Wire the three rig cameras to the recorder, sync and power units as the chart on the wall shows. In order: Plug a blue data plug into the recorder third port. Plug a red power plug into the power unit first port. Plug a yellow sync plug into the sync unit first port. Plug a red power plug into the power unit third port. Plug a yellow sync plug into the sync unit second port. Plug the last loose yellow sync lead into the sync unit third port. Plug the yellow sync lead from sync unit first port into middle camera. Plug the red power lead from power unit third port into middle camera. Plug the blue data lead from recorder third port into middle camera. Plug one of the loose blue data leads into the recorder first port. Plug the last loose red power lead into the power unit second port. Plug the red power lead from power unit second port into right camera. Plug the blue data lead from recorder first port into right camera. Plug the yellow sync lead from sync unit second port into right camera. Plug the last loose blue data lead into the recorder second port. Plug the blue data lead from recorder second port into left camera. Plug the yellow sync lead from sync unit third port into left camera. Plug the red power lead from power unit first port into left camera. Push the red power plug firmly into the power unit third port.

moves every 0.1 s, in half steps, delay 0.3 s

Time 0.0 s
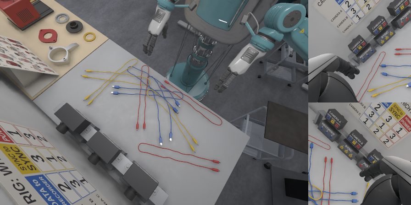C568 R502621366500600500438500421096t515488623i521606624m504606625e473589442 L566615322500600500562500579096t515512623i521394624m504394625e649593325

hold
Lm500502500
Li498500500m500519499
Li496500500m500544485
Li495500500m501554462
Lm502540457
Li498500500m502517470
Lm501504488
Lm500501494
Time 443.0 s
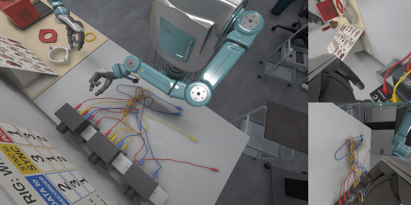C568 R400650385478572434595500468011t515528625i515565626m506544574e425597478 L436649323443537426575487435012t515473624i515434625m506456574e542624306

L605502475509506495500e608480463
L603504469508506497500e616478471
L601504464508508497500
L601504459509508495500
L598502456509508495500
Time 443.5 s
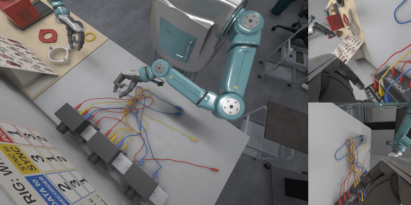C568 R400650385478572434595500468011t515528625i515565626m506544574e425597478 L461646319440545433570489430012t515473624i515434625m506456574e568621294

L598502451507508494500
L596502448507508494500
L591502448509508495500
L584500449509506495500
L571500452506504496500
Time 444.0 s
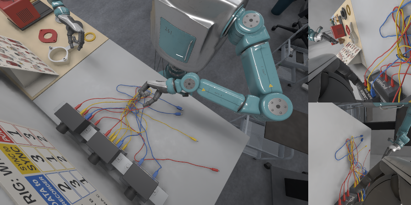C568 R400650385478572434595500468011t515528625i515565626m506544574e425597478 L490647308437552442564492424012t515473624i515434625m506456574e601611292

L560502458505504498500
L554504461505504498500
L556504460506504496500
L569506453507506494500
L577508446506508496500
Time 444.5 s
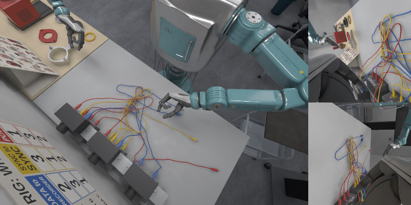C568 R400650385478572434595500468011t515528625i515565626m506544574e425597478 L511648296436557449559495420012t515473624i515434625m506456574e624599300

L580508443508510497500
L578508444508508497500
L568506450505506498500
L553506463503504499500
L527504480
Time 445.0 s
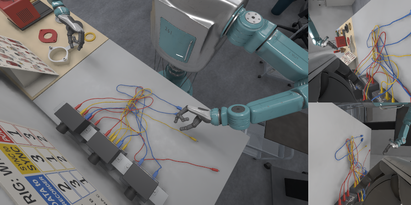C568 R400650385478572434595500468011t515528625i515565626m506544574e425597478 L530650283435562456555498416012t515473624i515434625m506456574e635599309

hold
hold
L499500502
B500502500
B500512500
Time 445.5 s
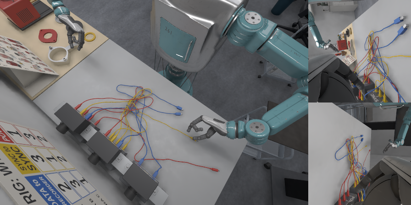C568 R400650385478572434595500468011t515528625i515565626m506544574e425597478 L541651275434564460552500415012t515473624i515434625m506456574e638599312

B500528500
R504498495500500500500 B499541500
B499546500
B500542499
B500530499
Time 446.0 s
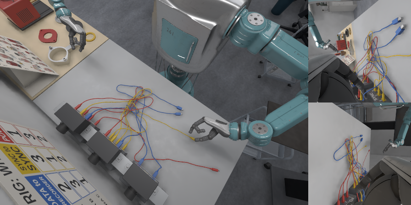C568 R404650382478572434595500468011t515528625i515565626m506544574e429597475 L544651273435564460552500415012t515473624i515434625m506456574e643599308

R496502503 B500513500
hold
hold
hold
hold
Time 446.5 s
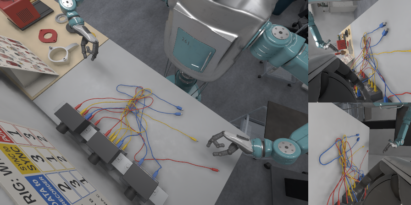C568 R420649369478572434595500468011t515528625i515565626m506544574e444597463 L560651260434564460552500415012t515473624i515434625m506456574e658599297

hold
hold
R489502477t500499500i500501500
R484506450e477486451
R497512421e469488434
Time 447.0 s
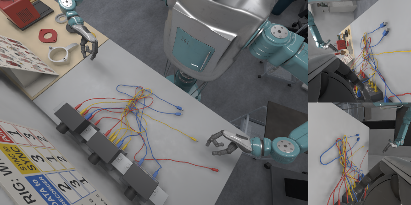C568 R419650370478572434595500468011t515528625i515565626m506544574e443597464 L559651261434564460552500415012t515473624i515434625m506456574e657599297

R520516406e470492428
R544516403
R562518412
R575518421501504498500
R581518428502510496500
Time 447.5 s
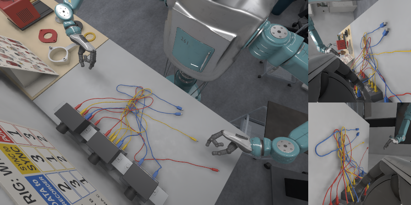C568 R418652355478572434595500468012t515527624i515566626m506544574e437594451 L559651261434564460552500415012t515473624i515434625m506456574e657599297

R585518432506520492500
R591518435509530486500
R597516435510536485500
R600516439510536485500
R597516444510536485500e530420366
